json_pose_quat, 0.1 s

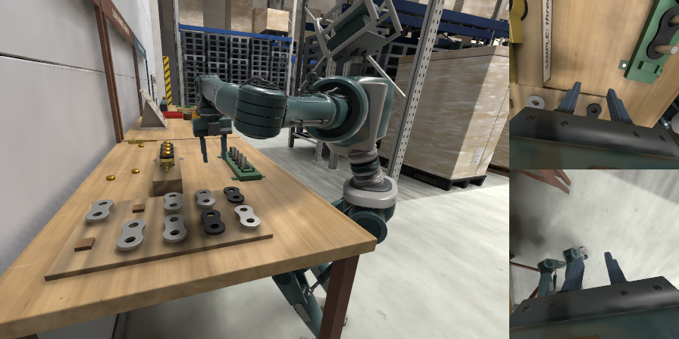R 298 -451 166, 1 0 -100, -20 -98 -1, 38. L 359 352 98, -4 -5 -100, -68 -73 7, 48. Base. Camera -65 911 307, 43 -84 -33, -88 -46 4
{"right": {"position": [0.298, -0.451, 0.166], "rotation": [0.002, -0.995, 0.100, -0.005], "gripper": 0.038}, "left": {"position": [0.359, 0.352, 0.098], "rotation": [0.032, 0.931, -0.363, -0.011], "gripper": 0.048}, "base": [0.000, 0.000, 0.000]}

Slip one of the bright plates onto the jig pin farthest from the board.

{"right": {"position": [0.298, -0.450, 0.166]}, "left": {"position": [0.358, 0.404, 0.096], "rotation": [0.036, 0.931, -0.363, -0.012]}}
